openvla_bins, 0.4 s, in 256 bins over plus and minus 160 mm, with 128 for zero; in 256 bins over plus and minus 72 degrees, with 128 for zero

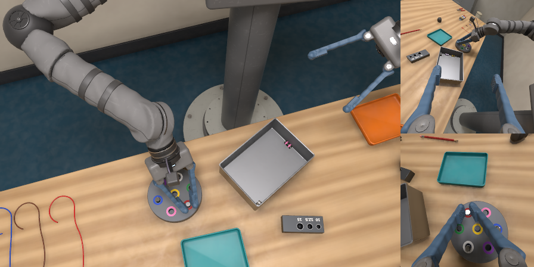R -30 174 905, 30 80 52, -88 44 -17, 11. L 287 -115 804, -78 52 36, -52 -85 9, 124. Camera 937, -2 -40 -92

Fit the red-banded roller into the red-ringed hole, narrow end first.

128 128 128 128 128 128 51 128 128 128 128 128 128 255
